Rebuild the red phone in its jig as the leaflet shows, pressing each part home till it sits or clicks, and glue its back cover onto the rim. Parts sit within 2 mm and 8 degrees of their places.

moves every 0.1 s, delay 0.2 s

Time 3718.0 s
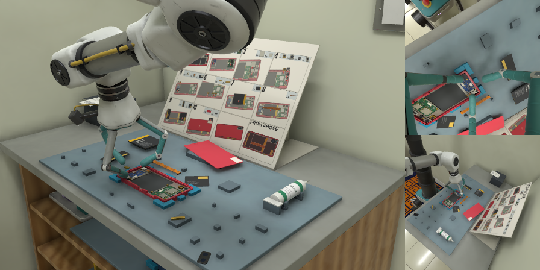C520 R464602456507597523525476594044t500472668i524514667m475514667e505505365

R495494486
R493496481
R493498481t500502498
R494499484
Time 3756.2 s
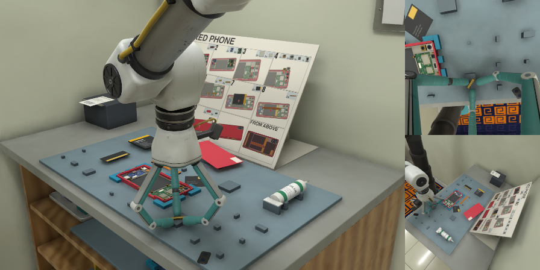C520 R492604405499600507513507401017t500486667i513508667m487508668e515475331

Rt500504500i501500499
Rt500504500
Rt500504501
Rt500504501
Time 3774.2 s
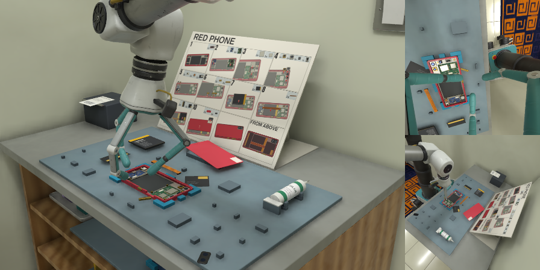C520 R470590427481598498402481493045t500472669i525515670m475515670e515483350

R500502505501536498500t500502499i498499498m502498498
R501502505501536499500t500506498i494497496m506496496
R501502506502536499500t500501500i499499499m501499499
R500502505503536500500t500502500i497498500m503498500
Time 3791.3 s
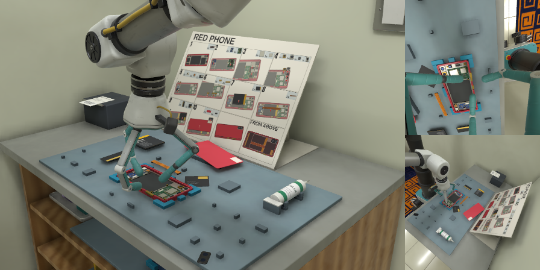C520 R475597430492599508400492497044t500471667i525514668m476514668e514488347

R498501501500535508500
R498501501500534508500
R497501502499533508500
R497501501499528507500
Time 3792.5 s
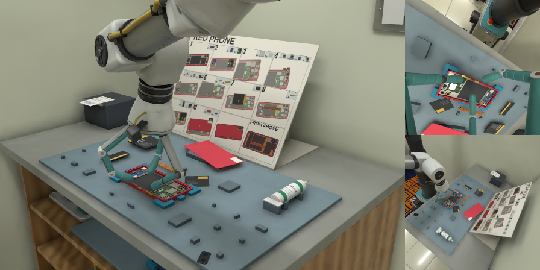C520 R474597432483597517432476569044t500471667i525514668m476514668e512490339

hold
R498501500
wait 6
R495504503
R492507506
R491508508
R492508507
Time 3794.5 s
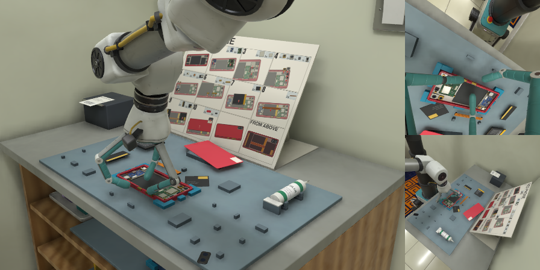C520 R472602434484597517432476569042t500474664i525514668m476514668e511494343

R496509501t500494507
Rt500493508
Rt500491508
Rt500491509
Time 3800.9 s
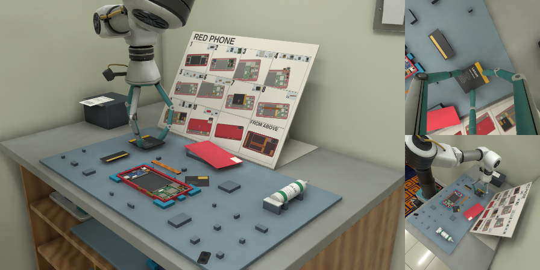C520 R466596498500600500527500596059t500463697i530517697m469519698e486503409

R498490500
R498491500
R498492499
hold
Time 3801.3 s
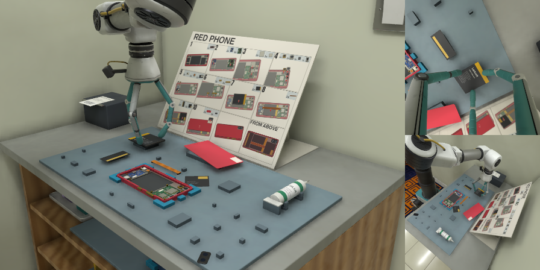C520 R466594498500600500527500596059t500463697i530517697m469519697e487503409

hold
hold
R499500500
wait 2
R499499496500495499500
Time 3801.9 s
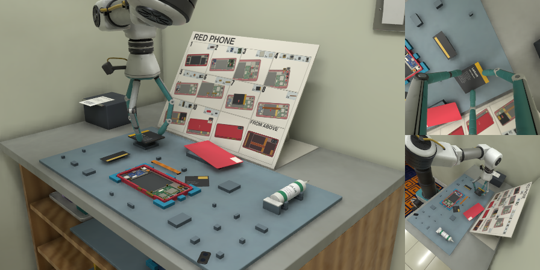C520 R466592498500600500527500596059t500463697i530517697m469519697e487502409

R500499493501489500500t500505499m505493499
R501499487501480500500
R502499482501473500500e514493488
R502500478501466500500e516492487
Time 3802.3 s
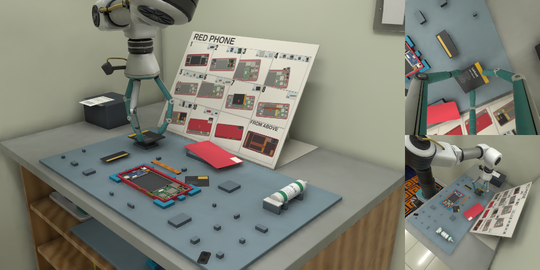C520 R467592497500600500520500598059t500463697i530517697m469518698e488502408

R503500477501463500500e517490485
R503501475500462501500e516491484
R503500476500461501500e516490484
R503500475500461500500
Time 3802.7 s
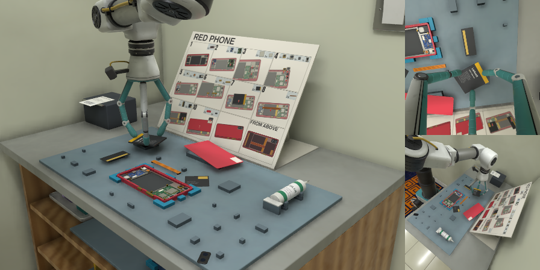C520 R468592490499600501483498598059t500463697i529517697m468518698e494500403

R502500476501461500500
R502500475501461500500
R502500475501461500500i498498499m507494498
R503501475501461500500
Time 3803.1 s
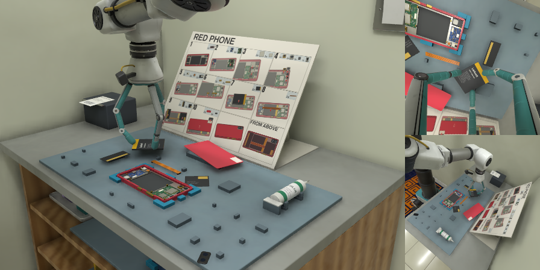C520 R469591482498600502441497581059t500463697i529517697m468518698e499496397

R503501476501461500500
R503501476501461500500e512488484
R503500476502461500500e512487484
R502500476502461499500e512487483
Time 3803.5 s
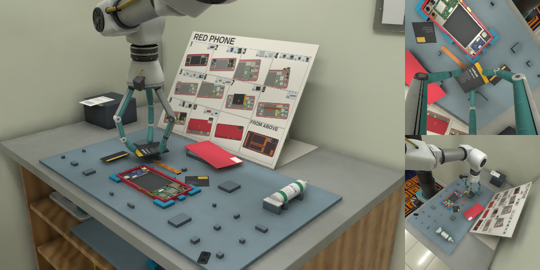C520 R471592474497600502412497547059t500463697i530517697m469518697e504494390

R502500476502461499500e511488483
R502500475502461499500e510489483
R503501475502461499500e510487483
R503500476502461499500e509488483
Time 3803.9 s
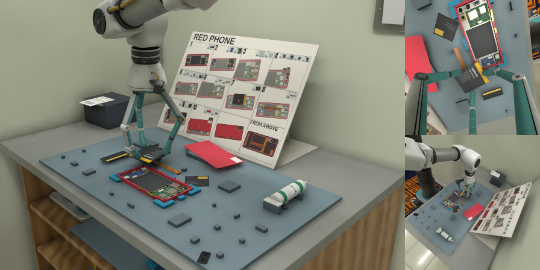C520 R472592466497600504400497504059t500463697i530517697m469518697e508489384

R503500476502461499500
R502501475502461499500i499499500m506493498
R503500476502461499500
R502501475502461499500
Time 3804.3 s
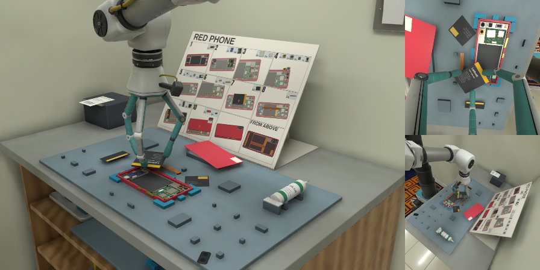C520 R473591458496600505408498460059t500463697i530517697m469518697e512485378

R503500476502461498500
R502501476503462498500
R503500477503464498500
R502500479502467499500
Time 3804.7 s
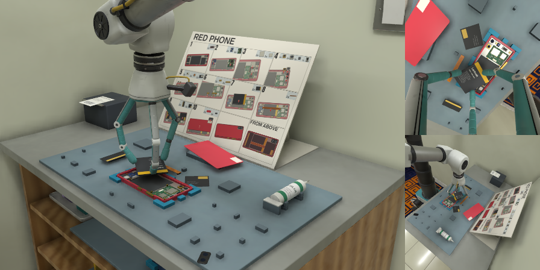C520 R475592450495600505435501424059t500462697i530516697m469518697e514482371

R501501482502472499500e504489490
R500504488501481499500
R500507493501489499500
R499507496500495500500
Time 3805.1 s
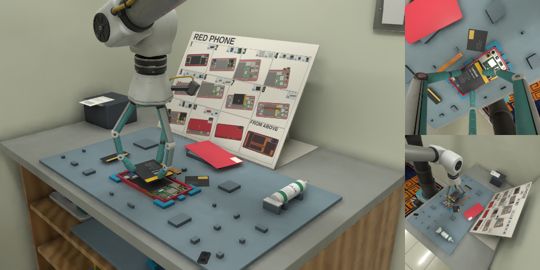C520 R476592444494600506467504406059t500462697i530516697m469518697e516479365

hold
hold
Rt500506498m506492498
hold
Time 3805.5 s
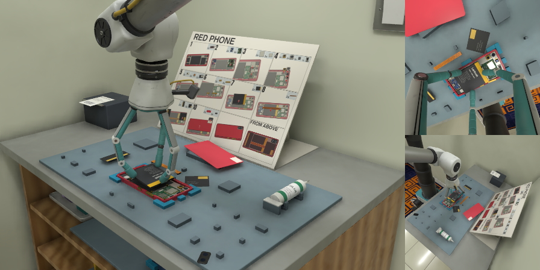C520 R476593443494600506473504404059t500462697i530516697m469518697e516478365

hold
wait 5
R498504499
R498507499500499499500
R498508499
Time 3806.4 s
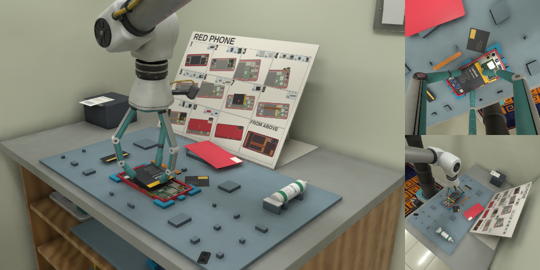C520 R476593442494600506473504404059t500462696i530516697m469518697e516478365

R498507500
R499505500
Rt500505500m504494499
Rt500502500i501500500m502498500
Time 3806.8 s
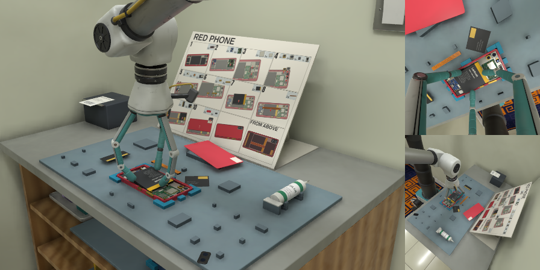C520 R476595442494600506474504404059t500462696i530516697m469518697e516479365

Rt500500502i501501502m500500502
Rt500498503i502501502m499501502
Rt500495503i504502502m496503502
hold
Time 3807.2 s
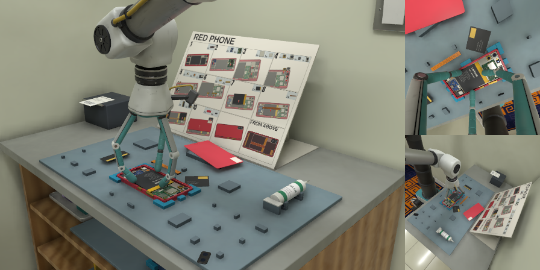C520 R476596442494600506474504404057t500463697i529516697m469517698e516480365

Ri505502501
hold
Ri501501500m497502500
Rt500498500
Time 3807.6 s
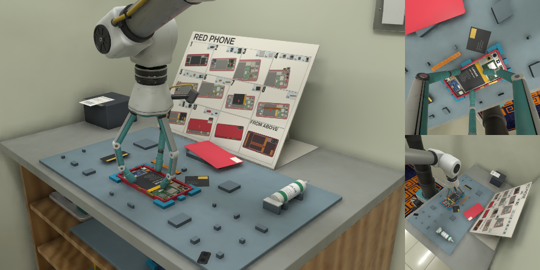C520 R476596443494600506474505404064t500459699i533518699m468519699e516480365

Rm496503500
hold
Rm496503501
hold
hold
Rm495504501
hold
hold
hold
Rt500500501m494505501
hold
hold
Rm494505501
Rt500500499
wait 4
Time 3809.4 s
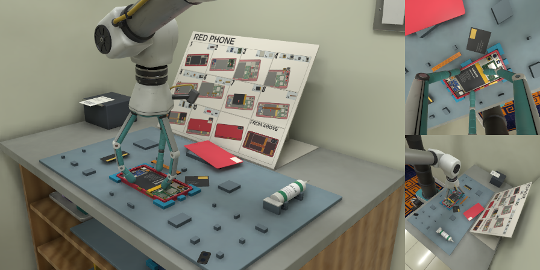C520 R476596443494600506474505404067t500458699i533519699m466519699e516480365

R497502499500500500500
hold
Rm494505501
Rm494505502
hold
Rm493505502
hold
hold
Rm493506501
hold
hold
R497502498
Rm492506501
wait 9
Rm492506500
hold
hold
R497500499
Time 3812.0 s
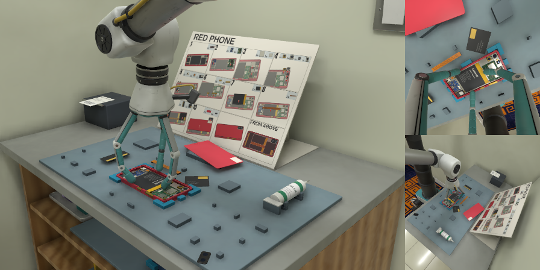C520 R476596443494600507474505404067t500458699i533519699m466520699e516479365

R497498499m493506501
R497494499
R497492498
R499492499t500499500i502502500m502498500
Rt500498501i504503501m503497500
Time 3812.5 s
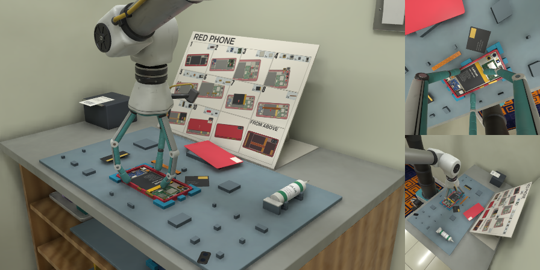C520 R476595442494600506474505404073t500458699i533519699m459525700e516479365

Rt500497501
R498500500t500498500i503502500
hold
hold
hold
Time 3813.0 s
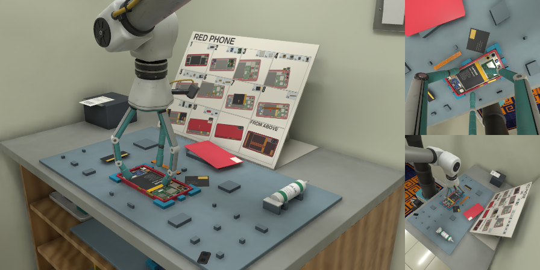C520 R476593442494600506474505404076t500455700i538522699m462523700e516478364

R497502502498500498500t500506491i495497489m505497490
R496502503496500496500t500511476i490494474m510494475
R495502504494500495500t500513470i490494471m510494470
R496502504495500495500t500503499i497499500m502498499
Rt500500497i501501497m499500497
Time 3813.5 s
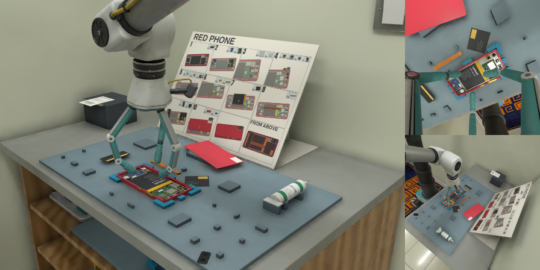C520 R476593443496600504474503403054t500466681i528516680m472517681e516478367

R498501501498500498500t500501497i499500497m501499497
Rt500505491i495497491m505497491
Rt500500496i500500496m500500496
Rt500499500i500500499m499500500
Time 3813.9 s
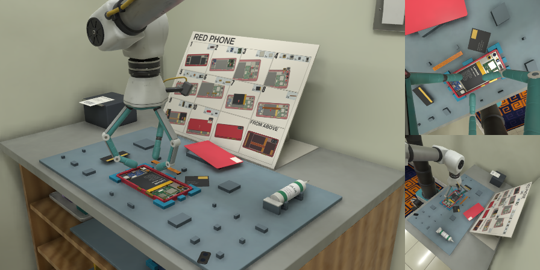C520 R476594443500600500474500403048t500469673i526515672m474515673e515479372

Rt500502499i498498499m502499499
Rt500500499i501500500m499500500
R498502500t500503498i498499498m503499498
R498506499t500503498i496498498m504498498
R498512499t500504498m505498497
R498520499t500497498i503502499m497502498
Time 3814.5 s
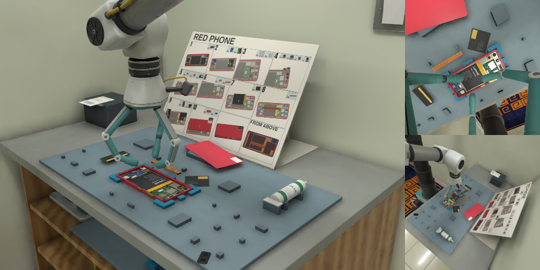C520 R476594444500600500474500403043t500472669i524514669m476514670e515479372

R498524499t500496499
R499522499t500497500
R499516500
R499511500
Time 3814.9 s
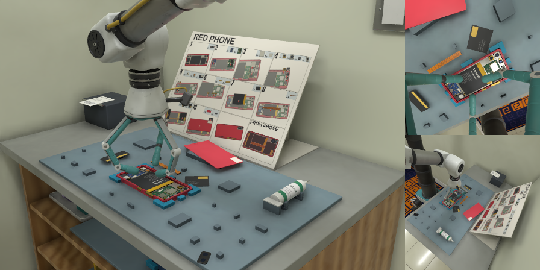C520 R475600443500600500474500403046t500470667i525515668m475515667e514482373

R498508500
R498507499
R498506499
R499505499
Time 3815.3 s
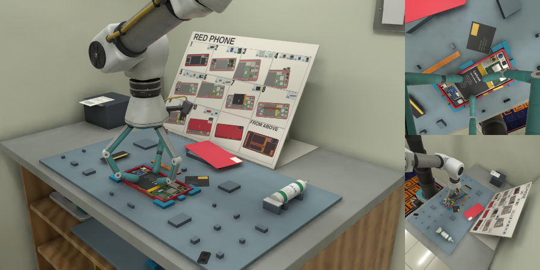C520 R476604444500600500474500403047t500470667i526515667m474515667e513484374

hold
hold
Rt500499501
Rm499499501
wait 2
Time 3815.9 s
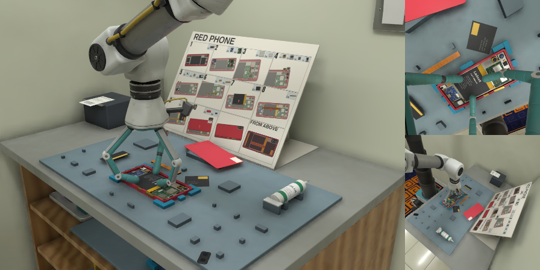C520 R476604444500600500474500403046t500471667i526515667m474515667e513485374

R498497499t500498502m499500502
R498489499m500500501
R498479499
R499471500t500497507i503501508m497502507
R500468503501500501500t500492522i508504523m493505522
R503470509503500502500t500486528i510505530m491506529
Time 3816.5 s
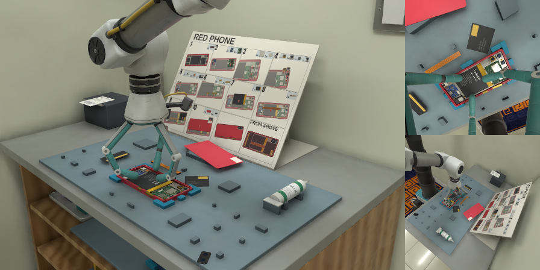C520 R475600444500600500474500403048t500469669i526515668m474515669e513483373

R510480522506500505500t500494519i506503520
R516489533508500508500t500498508i502501508m498501508
R518497538509500509500m500500502e501494503
R517499536509501509500
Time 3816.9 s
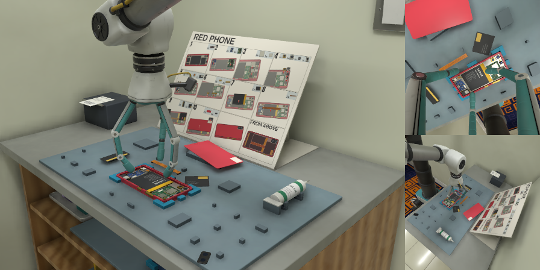C520 R477591448497600504474503403073t500457698i537521699m463522699e515478371

R512500527507500507500
R507500517505500504500
R503500509503500502500
R500501503
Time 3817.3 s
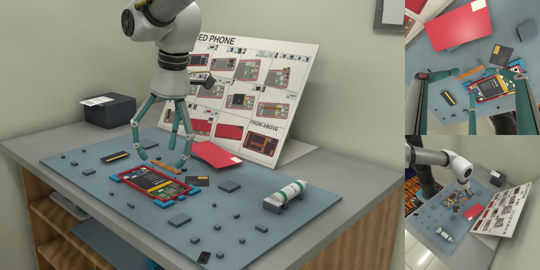C520 R482591460487598513473509404074t500456700i538521699m463522700e516477371

hold
hold
hold
hold
hold
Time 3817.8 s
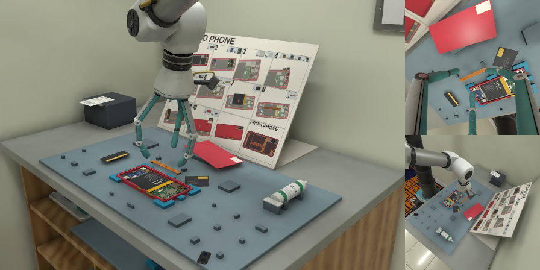C520 R483591462486598515473511404074t500456700i538521699m463522700e516477371

hold
R500504497
R501507496
R502508495
R502508495
R501507497
R500507498
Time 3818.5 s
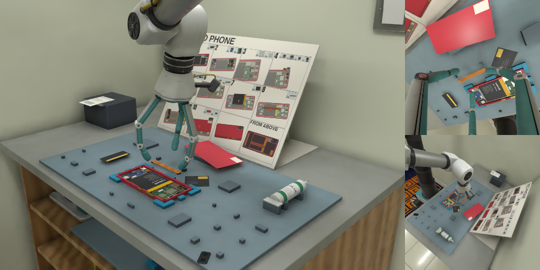C520 R484592461486598515473510404074t500457700i538521699m463522700e516478371

R499507499
R498506500
R494504503
R491502507
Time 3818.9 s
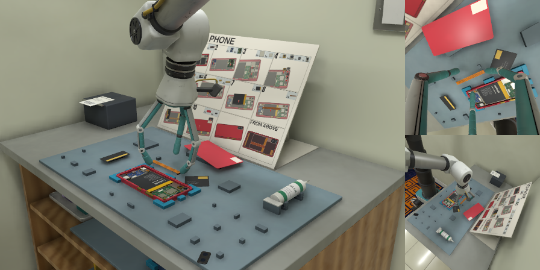C520 R484594460486598515473511404074t500457700i538521699m463522700e515479371

R488501510
R487501511
R486500512
R485500513
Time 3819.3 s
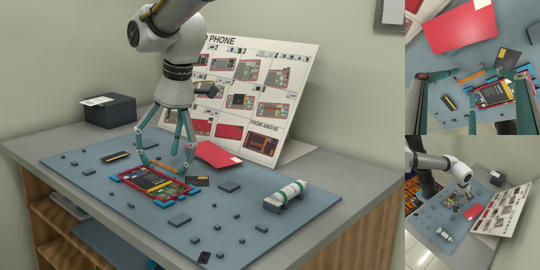C520 R482595462486598515473510404074t500457700i538521699m463522700e515480373

R485500513
R485501513
R486501513
R486500513
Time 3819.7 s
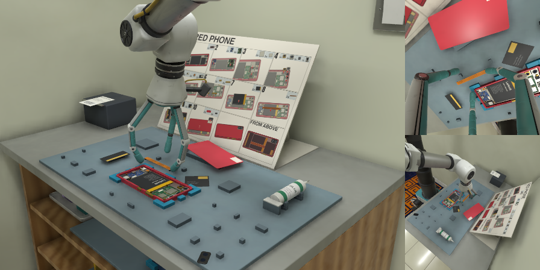C520 R478595466486598515473510404074t500457700i538521699m463522700e513481377

R485500513
R485501513
R485501512
R486501512
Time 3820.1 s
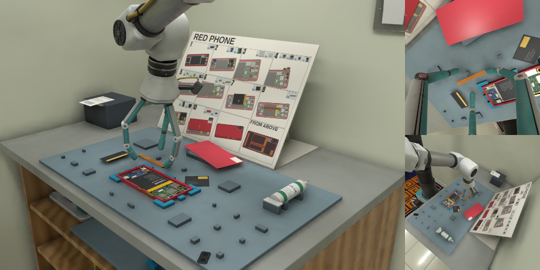C520 R474595470486598515473510404074t500457700i538522699m463522700e512482382

R485500512
R486501512
R487501511
R489501509
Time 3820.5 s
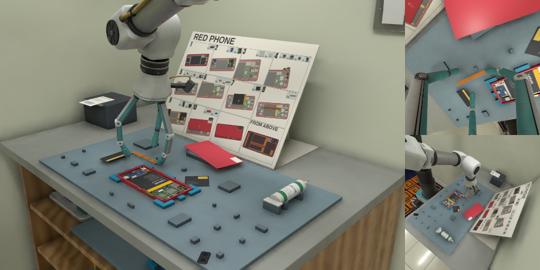C520 R470595475486598515473510404074t500457700i538522699m463522700e510484386

R493500506
R496499502
hold
hold
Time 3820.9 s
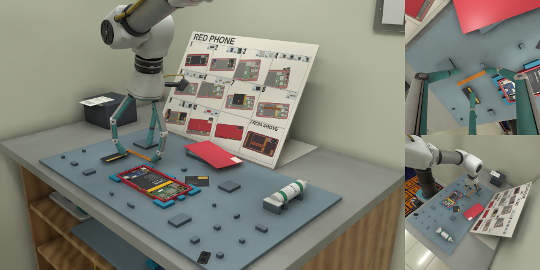C520 R466595478486598515473510404074t500457700i538522699m463522700e508485390

hold
hold
R498494499500501500500t500506488i494497485m505497487e501494503
R499488499499505501500t500511473i489494470m510494472
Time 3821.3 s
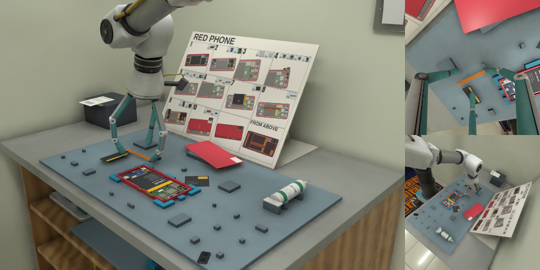C520 R466595478486598515473511404074t500457700i538521699m463522700e508484390

R499488499497514501500t500512471i490495472m510494471
R500493498495524502500t500511482i492496485m508495483
R500498497493532502500t500511494i492495496m508495494
R501500497493536502500t500506499i495497499m505497499
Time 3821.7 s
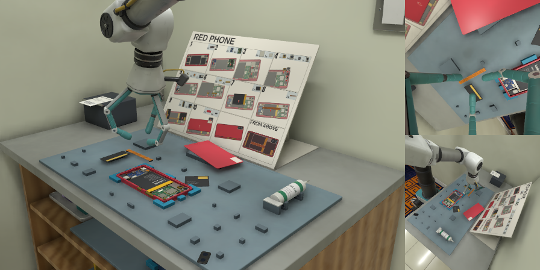C520 R466592478486598515464509407045t500470670i525515669m475514670e509482390

R502500497493537502500t500505500i496497500m505498500
R501500496493538501500t500501500i499500500m501500500
R501500496493538501500t500503498i496498498m503498498
R501500496493538501500t500502500i498499500m502499500
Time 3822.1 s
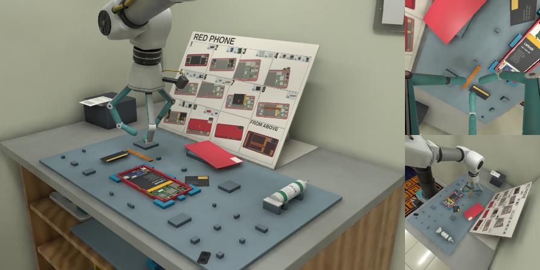C520 R467592477489599512430501428028t500480667i518510668m482510668e508484390

R501500497494538501500t500501500i499499500m502499500e496505504
R501501497494538500500t500503499i497498499m504498499
R502501497494538500500t500501500i499499500m501499500
R502501497495538500500t500503499i497498499m503498499
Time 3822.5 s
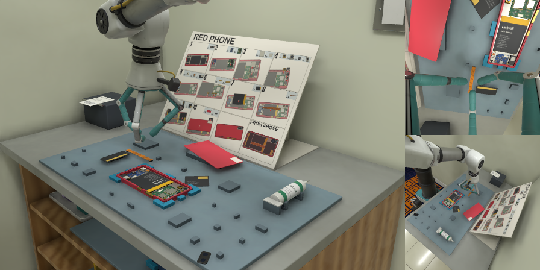C520 R468592476492599508406495465024t500482667i516509667m485509667e507487390

R502500497495539499500t500499501i501501501m499501501
R501501496495539499500t500499501i501501501
R501500497496539499500m498501501
R501500496496538499500
